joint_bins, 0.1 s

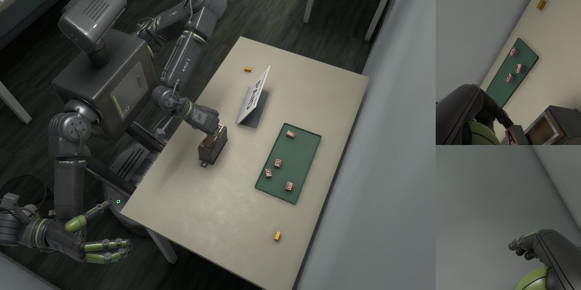R joints 33 49 47 114 -96 92 -116, 390 -414 368, 52 82 -24, 85 -49 17, 96, tips 15 -12 123, 21 106 124, 4 106 125, -13 107 122, -28 104 102. L joints 131 4 -111 116 90 -87 98, 383 20 142, -1 38 -93, -100 -1 0, 13, tips 15 -27 124, 15 -65 125, 7 -45 62, -10 -43 56, -22 -42 51. Torso joints 278. Base. Camera 715 -511 1079, -26 45 -85, 89 46 -3

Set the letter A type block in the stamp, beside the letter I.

128 128 128 128 128 128 128 255 128 128 128 128 128 128 128 128 128 128 128 128 128 128 128 127 127 128 127 129 128 129 0 128 128 128 128 128 128 128 128 128 128 128 128 128 128 128 128 128 128 128
